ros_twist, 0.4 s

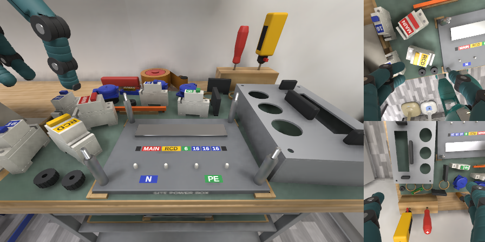R 497 -185 280, 0 0 -100, 0 100 0, 126, tips 0 -75 146, 12 74 147, -12 74 147. L 367 180 160, 0 0 -100, -26 -97 0, 70, tips 0 48 146, 12 -39 147, -12 -39 147. Base. Head 0 37. Camera 195 0 215, 80 0 -60, 0 -100 0

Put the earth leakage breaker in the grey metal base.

right_twist: {linear: {x: 0.000, y: 0.000, z: 0.000}, angular: {x: 0.00, y: 0.00, z: 0.00}}
right_gripper: {position: 0.126}
right_thumb: {thumb_x: 0.000, thumb_y: 0.000, thumb_z: 0.000}
right_index: {index_x: 0.000, index_y: 0.000, index_z: 0.000}
right_middle: {middle_x: 0.000, middle_y: 0.000, middle_z: 0.000}
left_twist: {linear: {x: 0.005, y: 0.015, z: -0.075}, angular: {x: 0.00, y: 0.01, z: -0.29}}
left_gripper: {position: 0.051}
left_thumb: {thumb_x: 0.000, thumb_y: -0.021, thumb_z: -0.002}
left_index: {index_x: 0.000, index_y: 0.027, index_z: -0.002}
left_middle: {middle_x: 0.000, middle_y: 0.027, middle_z: -0.002}
cmd_vel: {linear: {x: 0.000, y: 0.000}, angular: {z: 0.000}}
head: {pan: 0.00, tilt: 0.00}
